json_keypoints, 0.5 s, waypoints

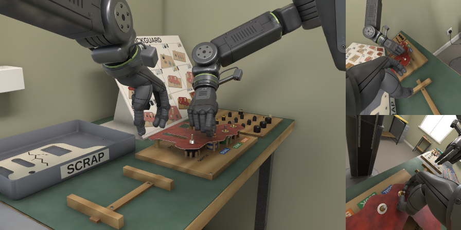R 439 -26 30, -14 -8 -99, -59 81 2, 4, tips 14 27 90, 15 51 91, 6 36 61, -8 34 54, -18 33 49. L 383 178 108, 0 0 -100, -38 92 0, 40, tips 13 -13 104, 20 -66 105, 6 -65 105, -8 -34 56, -18 -33 50. Base. Camera -68 461 273, 78 -57 -26, -59 -81 1
{"right": {"points": [454.9, -16.6, 148.6, 445.7, -35.9, 29.9, 431.6, -16.5, 30.2], "thumb": [14.2, 27.0, 89.9], "index": [15.1, 51.1, 90.8], "middle": [5.6, 36.2, 61.1], "ring": [-8.2, 33.7, 54.2], "little": [-17.7, 33.2, 49.0]}, "left": {"points": [384.0, 178.0, 227.9, 372.1, 205.5, 107.9, 394.9, 150.2, 107.8], "thumb": [12.8, -13.1, 104.3], "index": [19.6, -65.7, 105.2], "middle": [5.5, -65.3, 104.9], "ring": [-7.9, -33.9, 55.6], "little": [-17.7, -32.6, 50.0]}, "base": [0.0, 0.0, 0.000]}

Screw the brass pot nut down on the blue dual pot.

{"right": {"points": [457.6, -29.8, 149.2, 438.6, -39.4, 30.4, 439.2, -14.6, 30.9], "thumb": [14.2, 26.1, 89.9], "index": [15.1, 52.1, 90.7], "middle": [5.6, 36.2, 61.4], "ring": [-8.2, 33.5, 54.0], "little": [-17.7, 33.3, 48.8]}, "left": {"points": [383.4, 177.9, 228.1, 371.8, 205.3, 108.1, 394.4, 150.4, 108.1], "thumb": [13.0, -12.8, 104.3], "index": [19.6, -65.1, 105.2], "middle": [5.0, -66.1, 104.9], "ring": [-8.7, -33.9, 55.8], "little": [-17.5, -32.6, 50.1]}}
